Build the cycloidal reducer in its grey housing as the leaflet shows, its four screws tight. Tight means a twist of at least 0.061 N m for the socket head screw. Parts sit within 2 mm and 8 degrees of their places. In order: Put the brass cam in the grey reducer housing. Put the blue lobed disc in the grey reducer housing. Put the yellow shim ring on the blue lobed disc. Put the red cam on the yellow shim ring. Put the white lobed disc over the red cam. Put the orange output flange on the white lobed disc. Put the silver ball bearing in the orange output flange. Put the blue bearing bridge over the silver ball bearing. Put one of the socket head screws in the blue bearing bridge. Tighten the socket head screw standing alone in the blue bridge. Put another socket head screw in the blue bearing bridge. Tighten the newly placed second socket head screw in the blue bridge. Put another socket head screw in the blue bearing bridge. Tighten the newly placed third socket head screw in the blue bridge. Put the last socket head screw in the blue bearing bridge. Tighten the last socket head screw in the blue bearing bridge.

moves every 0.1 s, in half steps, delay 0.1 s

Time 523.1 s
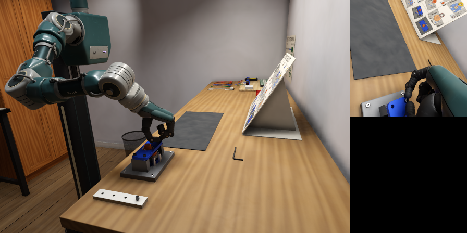C517 R485566403500600500590500543000t513537605i523554607m506544569r490541562l479541555e389523419

Rt500497500i500504500
Rt503498500i497503500
Rt505498500i495502500
Rt501500500i499500500
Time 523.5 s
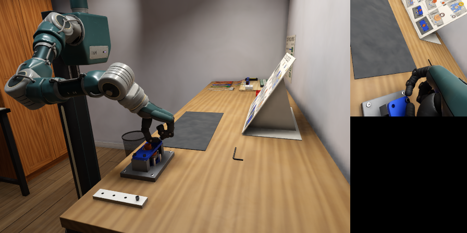C517 R485566403500600500590500543002t514534605i523558607m506544569r490541562l479541555e388523419

Ri501500500m500500501r500500501l500499501
Rt501499501i498502500m500499505r500499503l500500502
Rt503498502i496503501r500499503l500500502
Rt503502501i497497501r500499503l501498503
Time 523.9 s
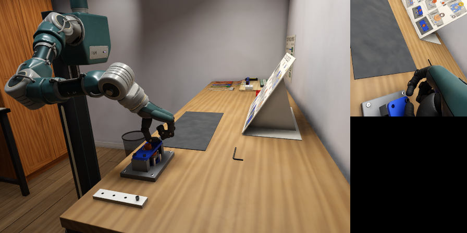C517 R485566403500600500590500543003t515534606i521560607m506544572r490540564l478541557e389523419

Rt502504500m500500501r500500502
Rt501505500i500495500
Rt500499500i500495500
Ri500499499
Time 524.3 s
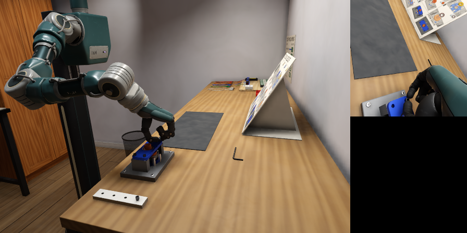C517 R485566403500600500590500543000t518536607i519556608m507543574r490540566l479539560e389523419

Rt501501498i501497498m500500499r500500499l500500499
Rt501505497i501496497m500500497r500500497l500500497
Ri501497498l501500497
Rt500504499i500497499m500500497r500500497
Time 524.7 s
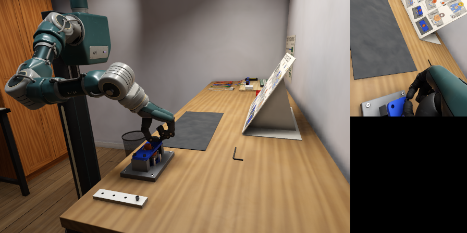C517 R485566403500600500590500543000t518536605i519554607m507543572r490540564l479539558e389523419

Rm500500497r500500497l501501497
Rt500504499i500496498m500500497r500500497
Rm500500497r500500497l500500498
Ri501495498m500500497r500500497l500500498
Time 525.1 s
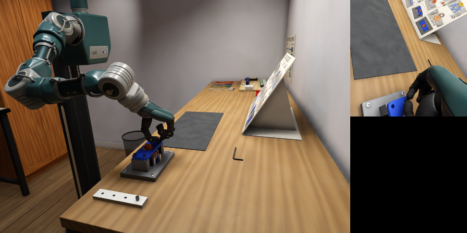C517 R485566403500600500590500543000t517536606i519554608m507543568r490540561l479540554e389523419

hold
Rm500500497r500501498l500501498
hold
hold
